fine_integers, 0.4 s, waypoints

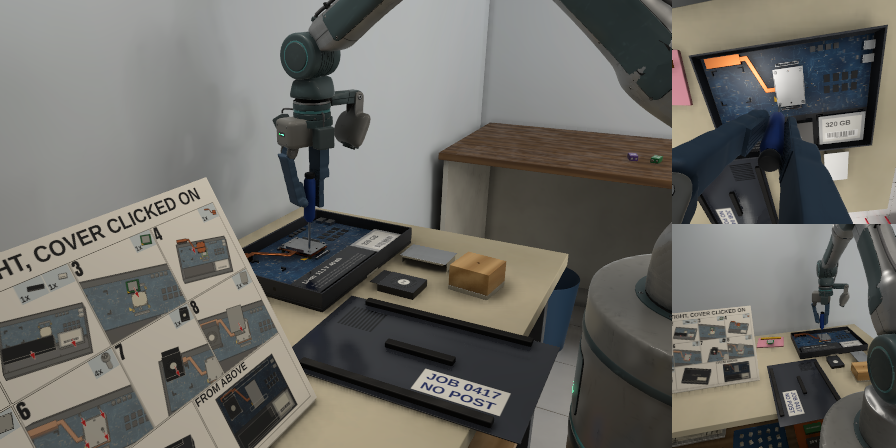R 652 -40 127, 0 0 -100, -39 -92 0, 20. Base. Camera 54 812 471, 51 -79 -35, -84 -54 -1
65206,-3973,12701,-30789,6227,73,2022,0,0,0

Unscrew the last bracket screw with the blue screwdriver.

65560,-3868,12857,-27618,14952,79,0,3,-3,0
